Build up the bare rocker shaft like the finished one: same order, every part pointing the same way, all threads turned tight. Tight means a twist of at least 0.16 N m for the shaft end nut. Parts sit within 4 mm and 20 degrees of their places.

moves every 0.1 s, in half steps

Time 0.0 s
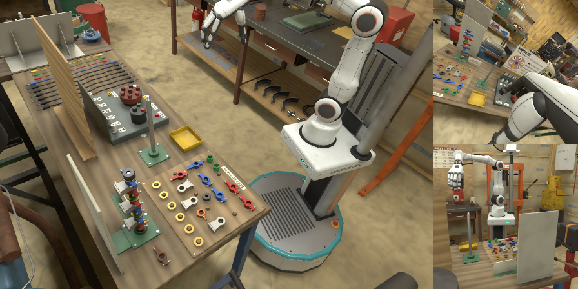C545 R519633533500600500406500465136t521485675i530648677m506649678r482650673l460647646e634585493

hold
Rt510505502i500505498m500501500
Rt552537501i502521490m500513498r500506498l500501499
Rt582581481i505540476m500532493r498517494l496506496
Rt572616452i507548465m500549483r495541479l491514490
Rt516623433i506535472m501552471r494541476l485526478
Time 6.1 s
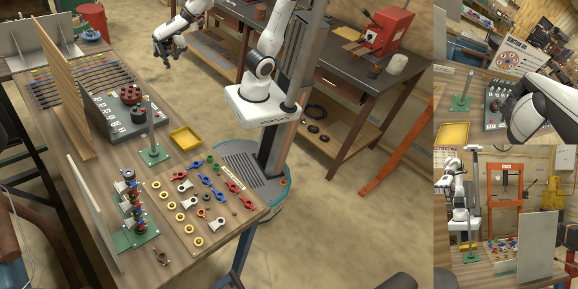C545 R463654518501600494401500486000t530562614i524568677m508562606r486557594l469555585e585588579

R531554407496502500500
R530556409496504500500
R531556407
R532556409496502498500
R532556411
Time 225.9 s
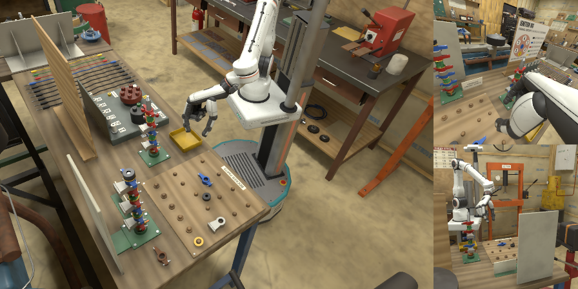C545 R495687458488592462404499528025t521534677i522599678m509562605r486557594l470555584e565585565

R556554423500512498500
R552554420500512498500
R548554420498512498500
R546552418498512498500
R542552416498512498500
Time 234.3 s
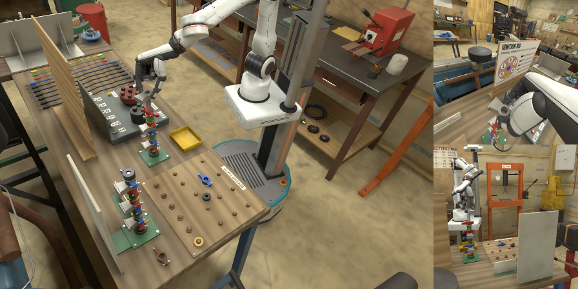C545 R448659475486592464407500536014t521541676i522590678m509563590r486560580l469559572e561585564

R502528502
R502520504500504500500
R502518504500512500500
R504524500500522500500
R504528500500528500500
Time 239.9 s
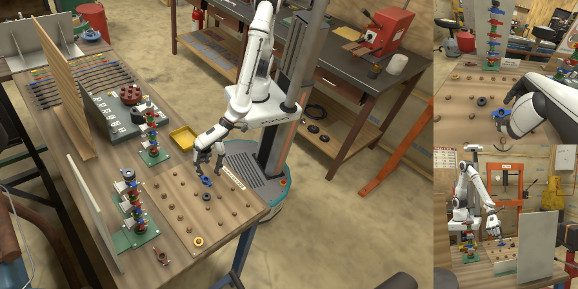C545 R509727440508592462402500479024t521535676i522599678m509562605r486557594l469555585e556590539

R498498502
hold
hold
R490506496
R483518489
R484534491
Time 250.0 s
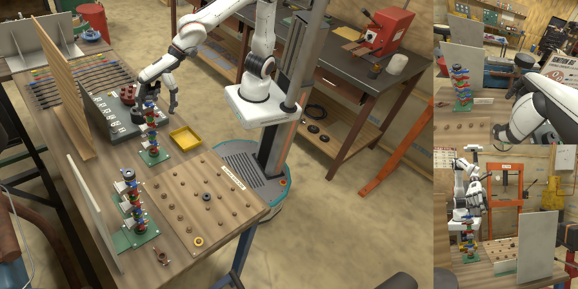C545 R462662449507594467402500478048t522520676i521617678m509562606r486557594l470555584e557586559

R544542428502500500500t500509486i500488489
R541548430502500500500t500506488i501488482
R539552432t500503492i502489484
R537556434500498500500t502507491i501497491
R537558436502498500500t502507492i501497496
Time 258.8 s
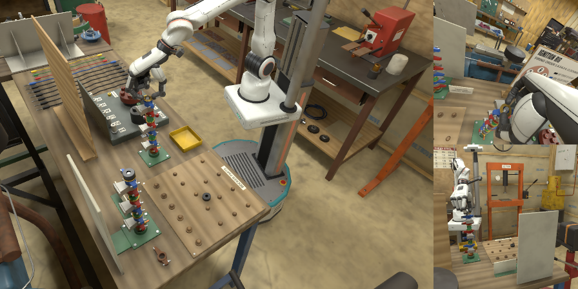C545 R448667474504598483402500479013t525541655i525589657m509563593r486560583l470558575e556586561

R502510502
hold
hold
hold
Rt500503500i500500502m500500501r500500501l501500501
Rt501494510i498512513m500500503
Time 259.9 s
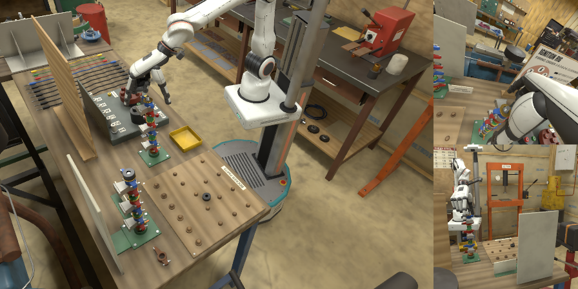C545 R448669474503599483402500479094t522489677i522647677m509562605r486558588l470557581e556586560

Ri500502499r500500503
Rr500500503l500499502
Rt499507501i499492501r500499504l501499502
R500488506t500513502i500486502l501499502
R502476506t500517501i500482501
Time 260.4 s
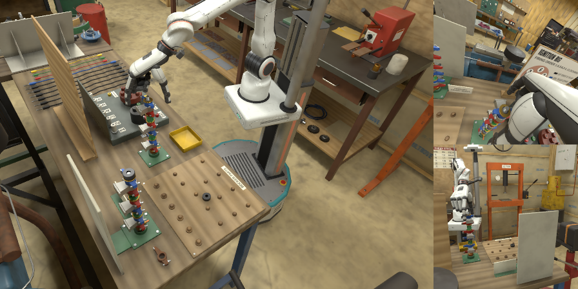C545 R447668474503599483402500479088t521492676i521640678m509562605r486558593l470556584e556586561

R508462502502500500500t500513500i500486500
R516456493502498500500t500510500i500488500
R529452481504496500500t500511500i500487500
R541456472504494500500t500514500i500486500
R552466460504492500500i500487500
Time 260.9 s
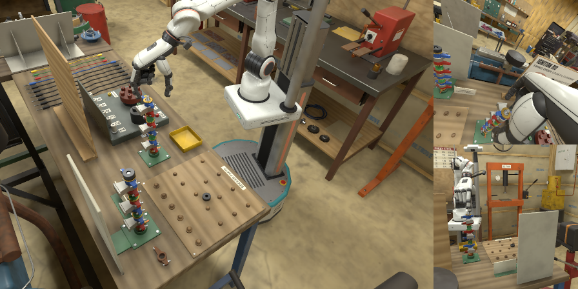C545 R453657471503599486403500477056t522512677i522616678m509562605r486557594l470556585e558585562

R560482457504492500500t500510500i500488500
R560502453504492500500t500510500i500488500
R560518453504492500500t500510500i500489500
R556532453504494500500t500510500i500496500
R554538455502494500500t500510500i500496500
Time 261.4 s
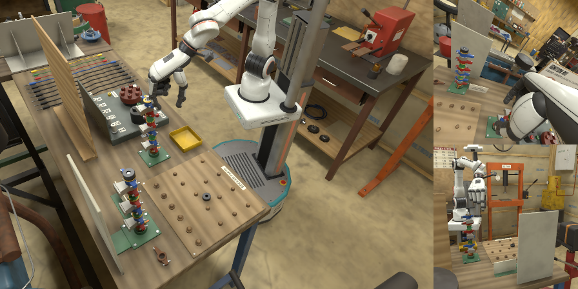C545 R470660457502600491405499470031t521529677i522600678m509562605r486557594l470556585e560585561

R552546456502494500500t500504499i500494499m500500499r500500499l500500499
R548548460t499500500i500499500m500499500r499500500l500499500
R546552460500496498500t500501500i499500500l500499500
R544554460500496500500t501510499i501493499m500500498r500500498l500500498
R542556464502496500500t500501500i499500500m500501500r500500501l500501500
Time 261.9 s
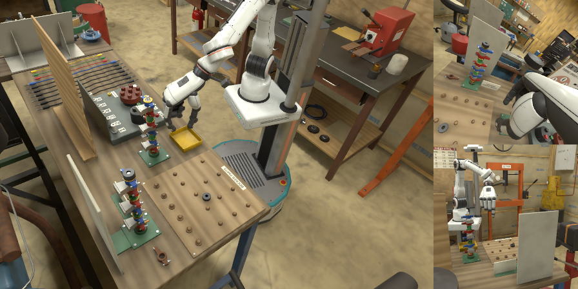C545 R483674445502600493406500466019t522537676i522595677m509561604r486557592l469555583e558586555

R540558464t500504500i500496500r501500500
R538558464500496500500t499497501i499504501m500500502r500500502
R538560466500496500500
R538562468500496500500t500498500
R536562468
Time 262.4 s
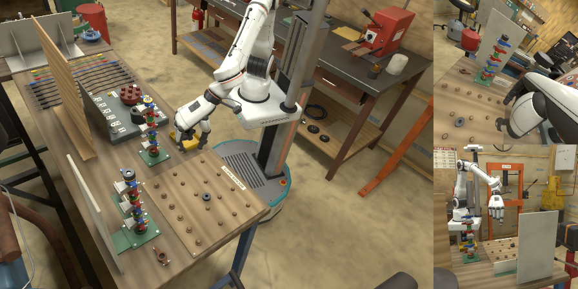C545 R492689436502600495407500464023t521535677i521597678m509562605r486557594l469556585e556588546

R536564468500496500500
R534564470
R534564470502496500500
R533566472502496502500
R531566472502496502500
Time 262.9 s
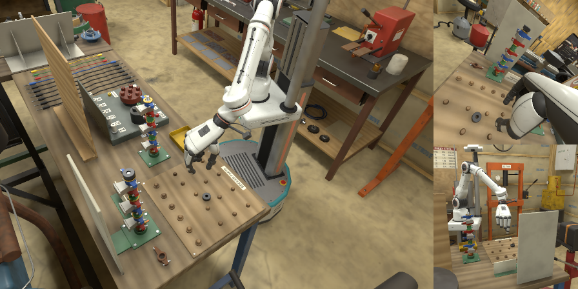C545 R501707427501600497408500461023t521535676i521597678m509562606r486557594l469556585e555593533

R531568475502494500500
R529564479502494500500
R527560483502492502500
R523548489502494502500
R516532493500496502500
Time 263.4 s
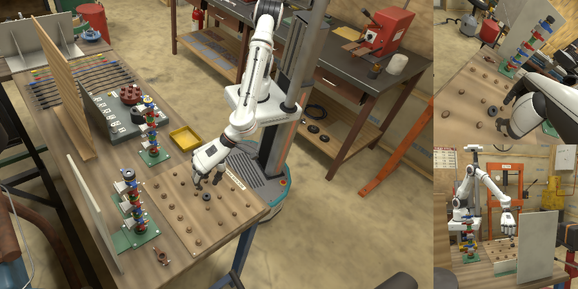C545 R509725421500600500411500455023t521535676i521597678m509562606r486557594l469556585e555599522

R508514496
R502504502500498500500
hold
hold
R496508490
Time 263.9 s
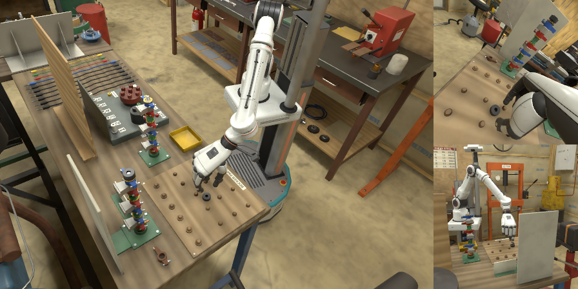C545 R509727421500600500411500454023t521535676i521597678m509562606r486557594l469556585e555600521

R495520478
R495536482
R498542492
R500536500
R502524502
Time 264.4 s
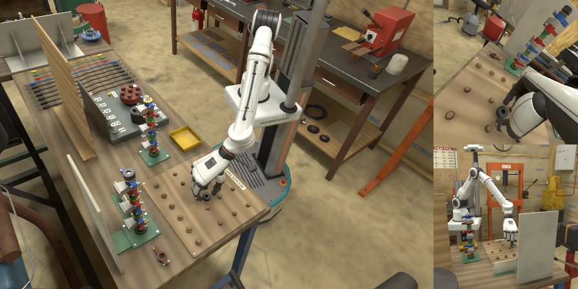C545 R508736417500600501411500454023t521535676i521597678m509562606r486557594l469556585e553605514

R502510504
hold
R500498502
hold
Rt500503500i500497500
Rt500505500i500495500
Rt500505500i500495500
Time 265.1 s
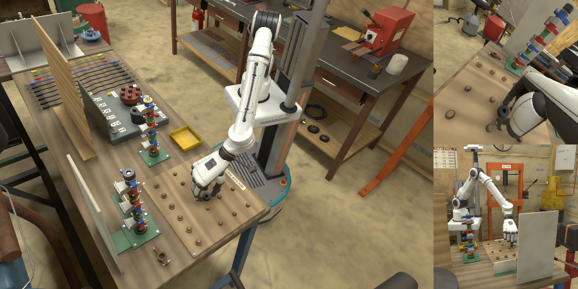C545 R508737417500600500411500454019t521538676i522594678m509562605r486557594l469556585e553605513

Rt500504500i500494500
Rt500504500i500494500
Rt500504500i500499500
Rt500503499i500496499r500500499
Rt501507498i501492497m500500496r500500496l501500497
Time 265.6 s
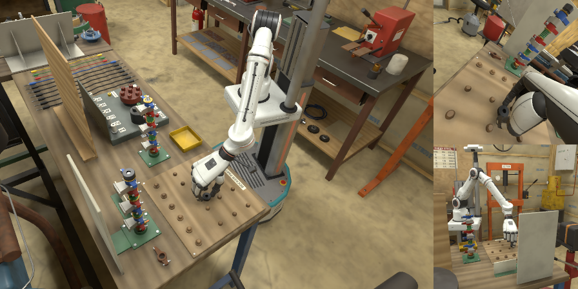C545 R508737417500600500411500454015t521540677i522592679m509562606r486557594l469556584e553605513

Rt501511497i502487496l501501496
Rt501512497m500499495r500500496
R500496502t501513497m500500495r500500496l501501496
R500488502i501489497r500500496
R500478502m500500496r500501496l501501497
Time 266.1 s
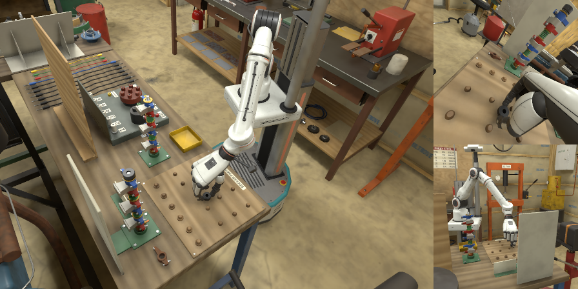C545 R508736417500600500411500454014t521541676i522590678m509562598r486557587l470557578e553605513

R498468506m500500496r500501496l500501497
R494456510
R481438519m500500496r500501496l500501497
R470422531m500500496r500501496l500501497
R464412540500498500500
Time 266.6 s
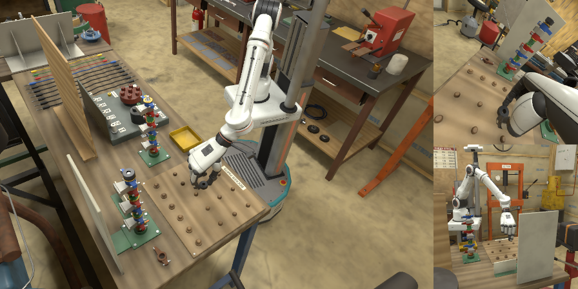C545 R504721422500600500411499454014t521541676i522590678m510562592r486559581l469559574e553599522

R460410544m500501497r499502498l500501498
R458412544500498500500
R456414546502496498500t502513497m500502498r499502499l500500499
R456412548
R456414546500498500500
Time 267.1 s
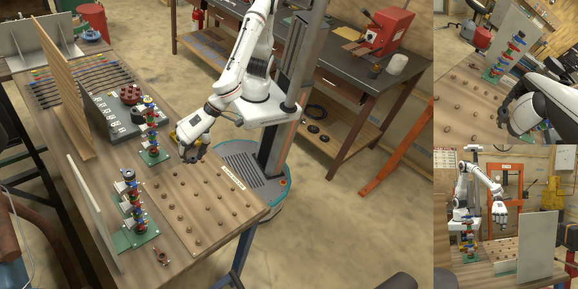C545 R492698434500600500412500452015t521541676i522590678m510564589r486561580l469560572e554591540

R454414548500498502500
R454416550502496500500
R452416550502496500500
R452418550
R451420552500496500500
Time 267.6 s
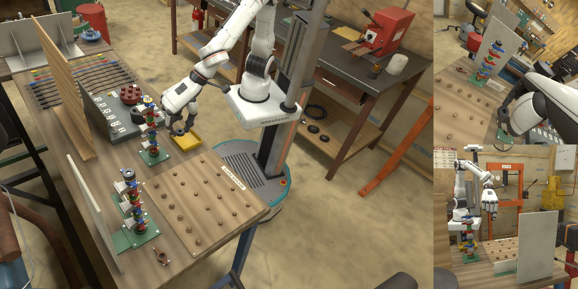C545 R479676447500600500414500449015t521541676i522590678m510564589r486561580l469560572e557587553

R449422554500496500500
R445422555502496500500
R443426555502496500500
R439436559500494500500
R435448563500492502500
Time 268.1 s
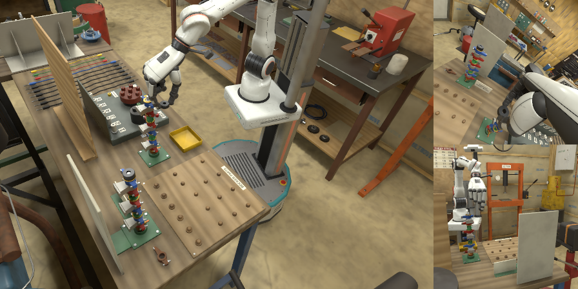C545 R464657461500600499417500445015t521541676i522590678m510564589r486561580l469560572e558586560

R429468563502492502500
R425486562502490500500
R437502551500490500500
R454506538500492502500
R479504521
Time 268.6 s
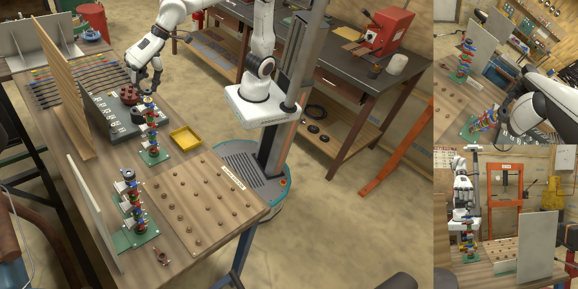C545 R448655473500600500422500438015t521541676i522590678m510564589r486561580l469560572e554586560

hold
hold
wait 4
R502498502
hold
hold
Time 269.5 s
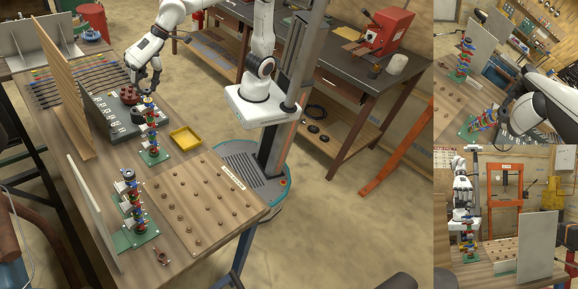C545 R448656474500600500422500438015t521541676i522590678m510564589r486561580l469560572e554586560

R504508502
R504516500
R502520500
R502514502
R502508502
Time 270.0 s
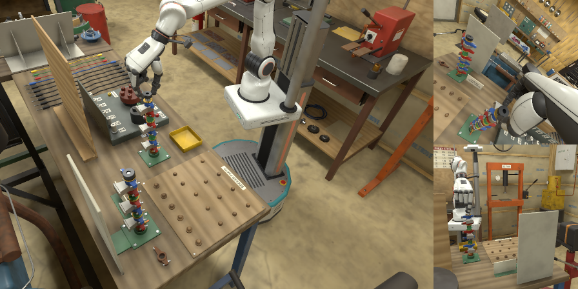C545 R448660474500600500422500438014t521541676i522590678m510564589r486561580l469560572e554586560

hold
hold
R502500504500520500500
R502500504500542500500
R502500502500554500500
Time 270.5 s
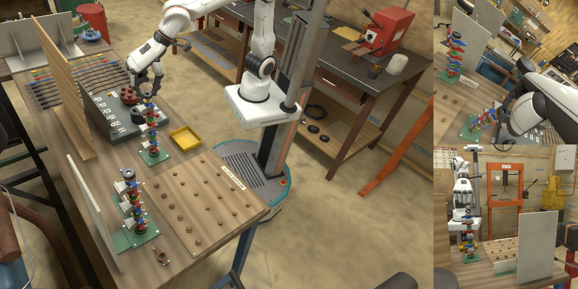C545 R448660474500600500411500455014t521542676i522590678m510564589r486561580l469560572e554586560

R502500502500558500500
R502500502500560500500
R502500502502568500500
R500500502502584500500
R500500502502592500500
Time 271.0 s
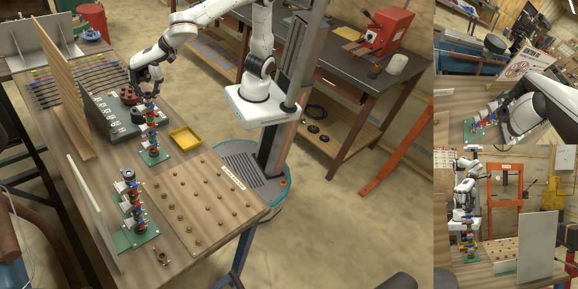C545 R448660474500600498402500520014t521542676i522591678m510564589r486561580l469560572e551588552

R502500502504592500500
R502500502504588500500
R502500502502574498500
R502500502502558498500
R502500502502534498500
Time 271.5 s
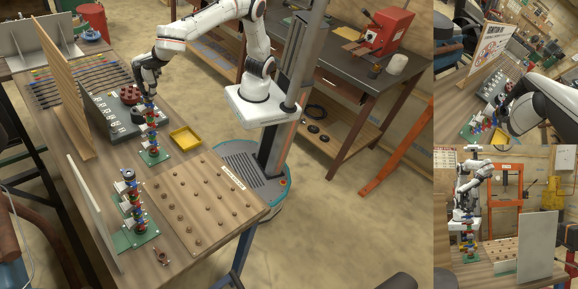C545 R447660474499600499436500577014t521542676i521591678m510564589r486561580l469560572e539596535

R502500502502512498500
hold
hold
R508494496t502506499i501493499
R514488493t500501500i500499500
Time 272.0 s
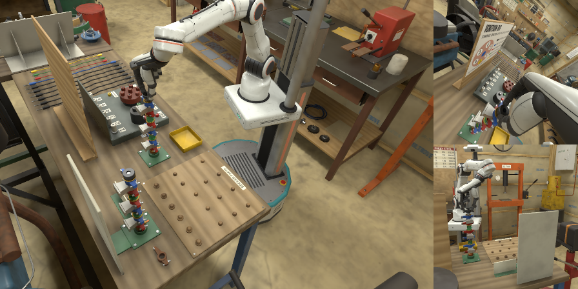C545 R448660474500600500437499578013t522544676i521593679m510564589r486561580l469560572e537598532

R526490497500496500500t500498500i500500499
R538494502498490500500t499496500i500498499
R542496498498488500500t499495500i500497499
R540496492500488498500t499496500i501495499
R533498482500488498500t500493500i502497498m500499505r500498503l500499502
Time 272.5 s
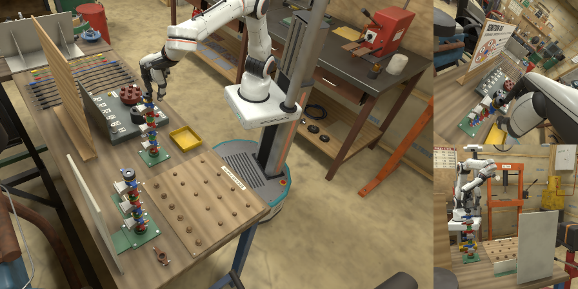C545 R456659473500600500431500573023t521539676i520603679m510564589r486561580l469560572e542594536

R525498473498486500500m499499508r501495505l501497507
R514498467498484500500i503493498m499499508r500498509l501498505
R500498466500486500500t500498501m499500509r500499506l501498508
R484498465500484500500i503490499m500499507r500499505l501499506
R468498468498480502500i503491499m500498506r500500503l501499505
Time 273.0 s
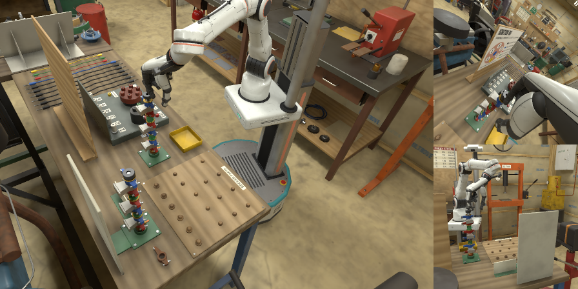C545 R458659465500600501424500565024t521533677i522596677m509562602r486556589l469556582e543595534

R464500490498482500500i501499501m500500503r500500503
R468496504498484500500i500501501m500500503r500500503l501500502
R471496517498486502500i499504501m500501502r500500503
R475496527498486502500i499505501
R486496533498486502500i498504501
